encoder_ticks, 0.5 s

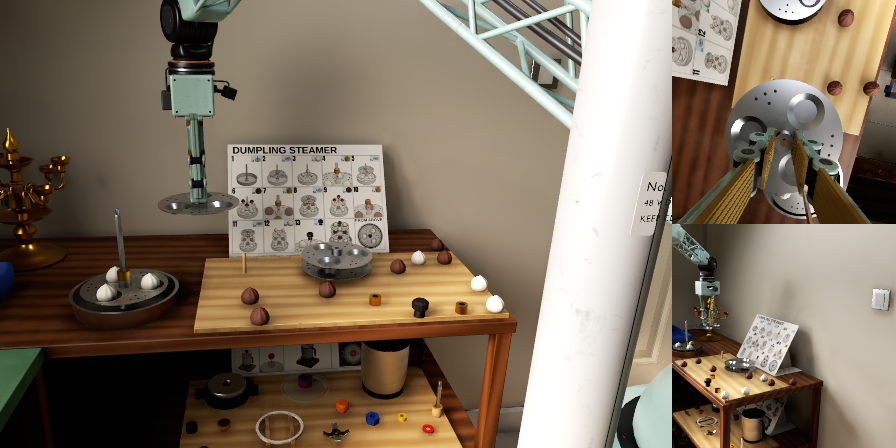R joints -30 54 63 0 62 -63, 890 497 229, 1 0 -100, -100 -7 -1, 23. Torso joints 155. Camera -272 401 546, 93 -16 -32, -16 -99 3
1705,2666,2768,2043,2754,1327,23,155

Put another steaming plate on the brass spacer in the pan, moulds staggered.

1633,2657,2700,2047,2834,1604,15,155
